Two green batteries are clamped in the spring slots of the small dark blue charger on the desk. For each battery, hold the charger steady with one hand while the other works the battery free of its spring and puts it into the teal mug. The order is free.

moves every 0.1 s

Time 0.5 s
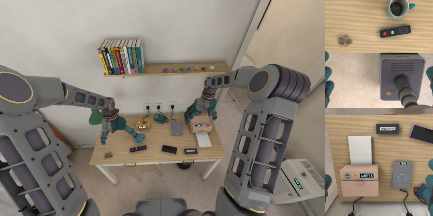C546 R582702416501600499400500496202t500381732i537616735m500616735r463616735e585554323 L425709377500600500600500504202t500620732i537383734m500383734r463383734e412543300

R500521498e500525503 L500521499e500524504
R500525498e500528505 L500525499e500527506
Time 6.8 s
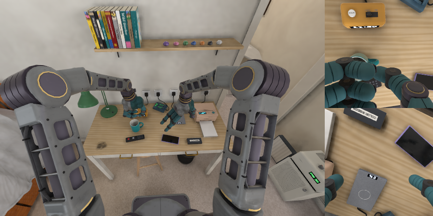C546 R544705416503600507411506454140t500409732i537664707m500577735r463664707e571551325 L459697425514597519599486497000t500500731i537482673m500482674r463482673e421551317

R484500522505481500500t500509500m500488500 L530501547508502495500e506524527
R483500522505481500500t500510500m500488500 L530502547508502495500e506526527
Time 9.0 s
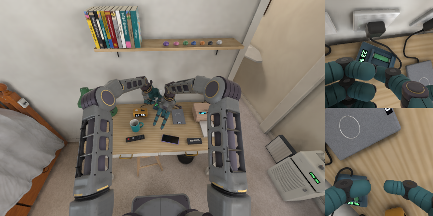C546 R513723451492598520456515411023t500471708i537664707m500521710r463664707e562579348 L492712480531588536595473485000t500500731i537482673m500482674r463482673e435592349

Rt500505500
Rt500500499i500499500m500497499r500499500
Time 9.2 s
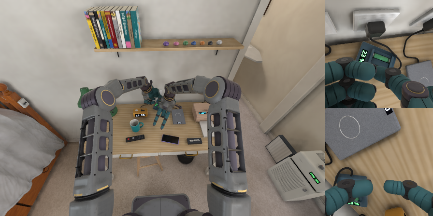C546 R513723451492598520456515411019t500474707i537664707m500521710r463664707e562579348 L492712480531588536595473485000t500500731i537482673m500482674r463482673e435592349

R498498504t500501500i500500499m500500501r500500499 L497504502499499502500
R494497512i500499501m500497499r500499501 L492515506498497505500
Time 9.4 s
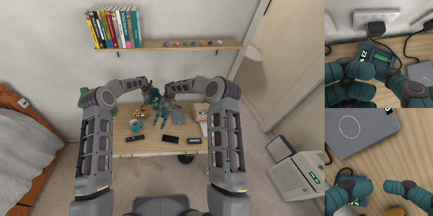C546 R513723452492598520456515411018t500474707i537663708m500520710r463663708e562579348 L491713480530588536595474486000t500500731i537482673m500482674r463482673e436593349

R490497520t500504499i500493506m500493497r500493506 L489525510496497506500
R487497526t500501500i500501500m500501500r500501500 L487529512496498504500
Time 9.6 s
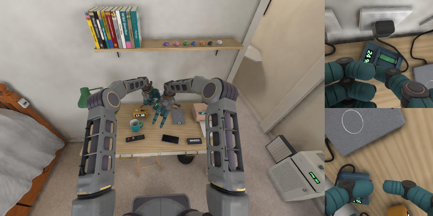C546 R510723456492598520456514411015t500475707i537663708m500518709r463663708e560582350 L489718482525591534597477489000t500500731i537482673m500482674r463482673e440598352

R487497528 L486527510497500498500
R486497527 L486524507499503491500
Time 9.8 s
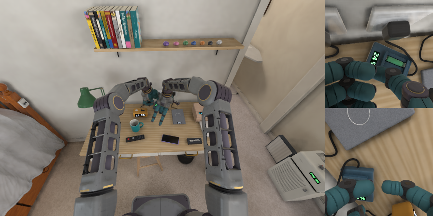C546 R508722461492598519457513411014t500476707i537663707m500519710r463663707e557588352 L486724484526592531597477490000t500500731i537482673m500482674r463482673e441606354

R487497525502501500500t500500501 L488518504501505487500
R487498524 L491512503502506486500
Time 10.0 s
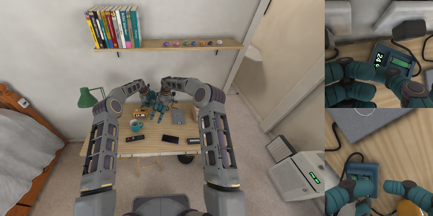C546 R505722466492598518456513411017t500476707i537663708m500521710r463663708e554593355 L484729485534589529594469486000t500500731i537482673m500482674r463482673e435614355

R489499522 L495506502502506487500
R491500519 L496505501502505488500
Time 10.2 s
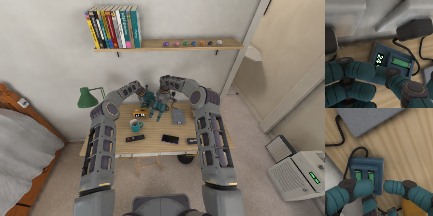C546 R503722471492598519456513411017t500476708i537663708m500521710r463663708e551599357 L484730486543586528590461482000t500500731i537482673m500482674r463482673e431621356

R492500516502501500500 L497505501502504489500
R493500514 L497505500501503491500
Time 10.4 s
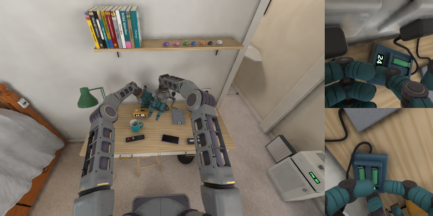C546 R501723475492598519456514411017t500476708i537663708m500521710r463663708e547603358 L483731487550582528586454479000t500500731i537482673m500482674r463482673e427627356

R494500513 L498505499500503493500t500499501
R496501511 L499505499501502495500
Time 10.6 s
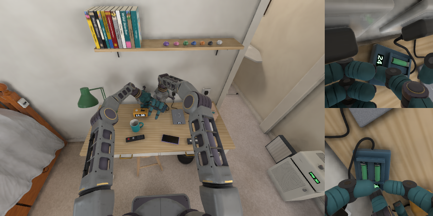C546 R500723477492598519455514412017t500476708i537663708m500521710r463663708e545608360 L483731487554580527584451477000t500501732i537482673m500482674r463482673e427632356

R497501507 L500505499501501497500
hold
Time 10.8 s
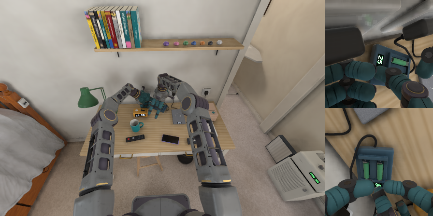C546 R499723480492598519455514412017t500476708i537663708m500521710r463663708e543611360 L482731488557577527582448476000t500502733i537482673m500482674r463482673e426634356

L502505498t500497499
hold
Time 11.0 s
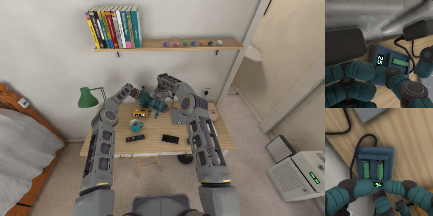C546 R499724480493598520455515412017t500476708i537663708m500521710r463663708e543611360 L482731488558577527581447476000t500502733i537482673m500482674r463482673e426635356

Lt500496499
hold
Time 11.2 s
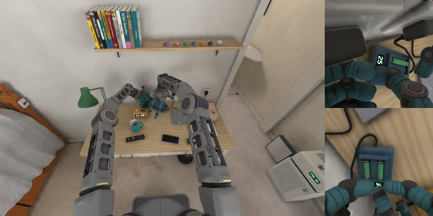C546 R499723480493598520455515412017t500476708i537663708m500521710r463663708e543610360 L482731488558577527581447476000t500502733i537482673m500482674r463482673e426635356

hold
Lt500496498
R501498498
Lt500495498
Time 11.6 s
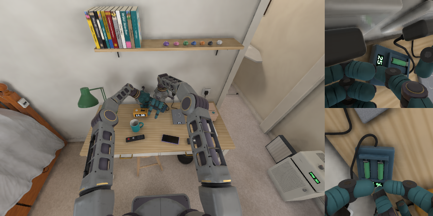C546 R499723480493598520455515412017t500476708i537663708m500521710r463663708e543610360 L482731488558577527581447476000t500501732i537482673m500482674r463482673e426635356

hold
hold
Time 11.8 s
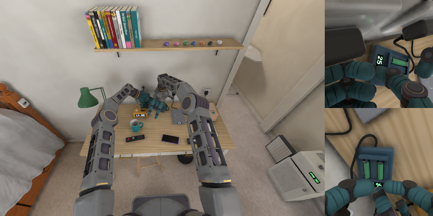C546 R499723480493598521455515412017t500476708i537663708m500521710r463663708e543609360 L483731488558577527581447476000t500501732i537482673m500482674r463482673e426635356

R500508499
R499517500 L501504498
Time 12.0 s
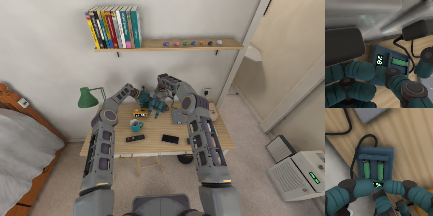C546 R499724480492598521455515412017t500476708i537663708m500521710r463663708e543610360 L483731488558577527581447476000t500501732i537482673m500482674r463482673e426635356

R499522499 L501503498t500495498
R500519500501501500500
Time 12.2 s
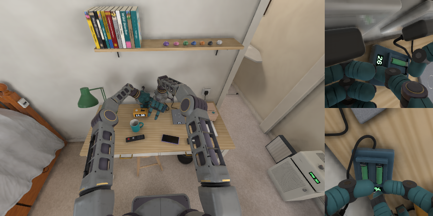C546 R499729480492598520455515412017t500476708i537663708m500521710r463663708e542614361 L483731488558577527581447476000t500500732i537482673m500482674r463482673e426634356

R501515499
R501512499
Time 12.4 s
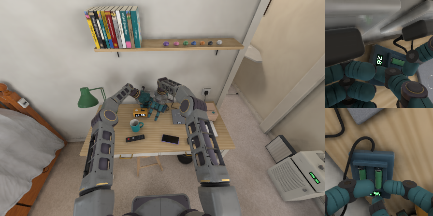C546 R499733480493598520454515412017t500476708i537663708m500521710r463663708e542615361 L483731488558577527581447476000t500500732i537482673m500482674r463482673e426634356

R501509499
R501507498
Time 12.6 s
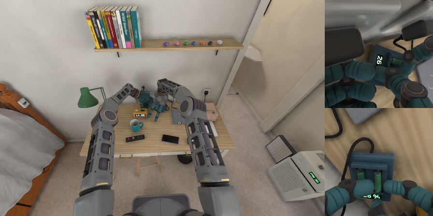C546 R499735481493598521454515412017t500476708i537663708m500521710r463663708e542617361 L483731488558577527581447476000t500500732i537482673m500482674r463482673e426634356

R501503498500500500500
hold
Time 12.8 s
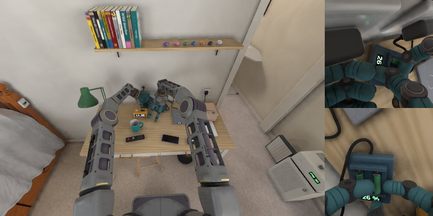C546 R499736480493598521454515412016t500476708i537663708m500521710r463663708e542617362 L483731488558577527581447476000t500500732i537482673m500482674r463482673e426634356

Rm500501501
hold
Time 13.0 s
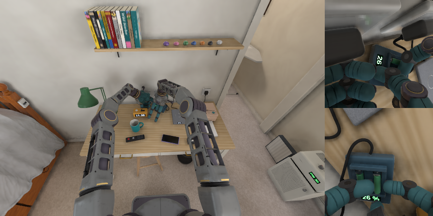C546 R499736480493598521454515412016t500476708i537663708m500521710r463663708e542617362 L483731488558577527581447476000t500500732i537482673m500482674r463482673e426634356

R500500499t500503500m500499501
Rt500505500m500496501
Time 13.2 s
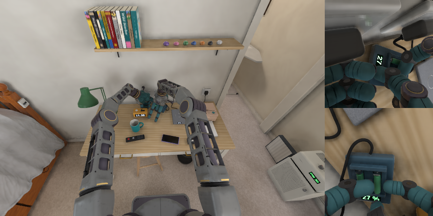C546 R499736480493598521454515412016t500476708i537663708m500520710r463663708e542617362 L483731488558577527581447476000t500500732i537482673m500482674r463482673e426634356

Rt500505500 Lt500495497
Rt500499500m500496501
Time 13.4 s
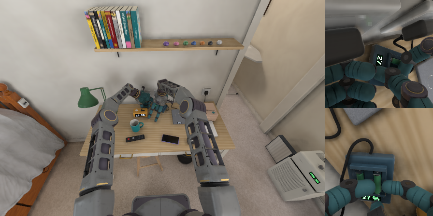C546 R499736481493598521454515412012t500478708i537663708m500518710r463663708e542617362 L483731488558577527581447476000t500500732i537482673m500482674r463482673e426634356

Rm500496501
Rt500498500m500496501
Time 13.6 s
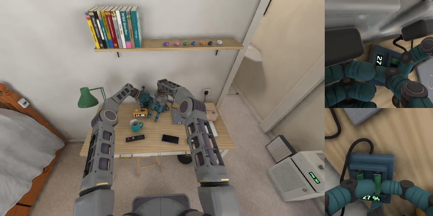C546 R499736481493598521454515412009t500479708i537663708m500516710r463663708e542617362 L483731488558577527581447476000t500500732i537482673m500482674r463482673e426634356

Rt500499500m500496501
Rm500496501
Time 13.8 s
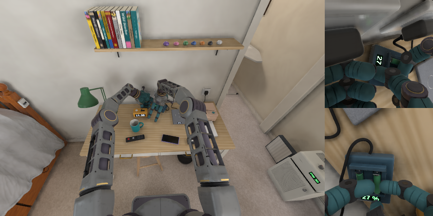C546 R499736480493598520454515412007t500477708i537663708m500512710r463663708e542617362 L483731488558577527581447476000t500500732i537482673m500482674r463482673e426634356

Rt500502499i500501499m500499500r500501499 Lt500495498
Rt500504498i500498501m500497498r500498501
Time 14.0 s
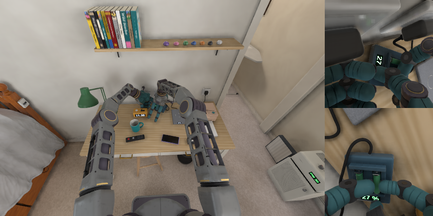C546 R499736480493598520454515412006t500477708i537662708m500512710r463662708e542617362 L483731488558577527581447476000t500500732i537482673m500482674r463482673e426635356

Ri500496503r500496503
R501498499t500504499i500496504m500496498r500496504
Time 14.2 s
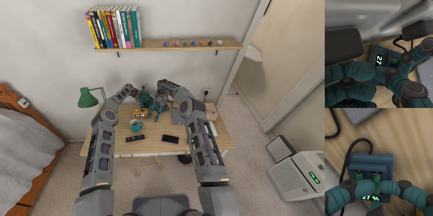C546 R499736480493598521454515412006t500478708i537655714m500513710r463655715e542617362 L483731488558577527581447476000t500500732i537482673m500482674r463482673e426634356

R501496499i500499501r500499501
R501492499r500501499 Lt500496499
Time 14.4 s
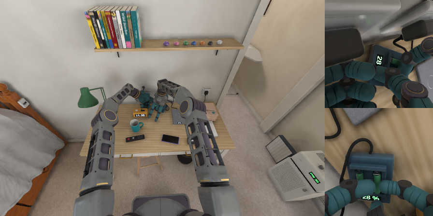C546 R499736480493598520454515412006t500479708i537656714m500513710r463656714e542617361 L483731488558577527581447476000t500500732i537482673m500482674r463482673e426634356

R501489499t500504498i500498501m500494497r500498501
R501483499t500504498i500496503m500493497r500496503
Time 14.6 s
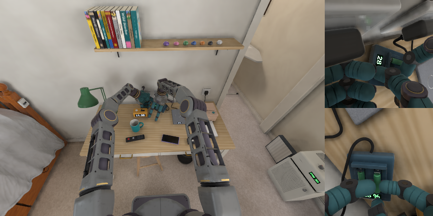C546 R499734480493598521454515412005t500479708i537654715m500513710r463654715e542616361 L483731488558577527581447476000t500500732i537482673m500482674r463482673e426634356

R501480498t500505497i500495504m500492496r500492505
R501477499i500490507r500490507
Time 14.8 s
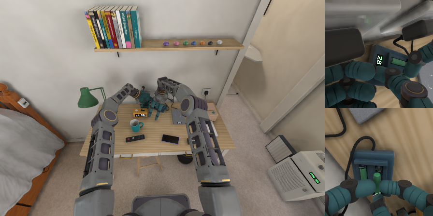C546 R499730480493598521454515412005t500479708i537653716m500512710r463652717e543613361 L483731488558577527581447476000t500500732i537482673m500482674r463482673e426634356

R500478499t500506497i500490507m500491495r500489507 Lt500495498
R500478499i500493505r500489507
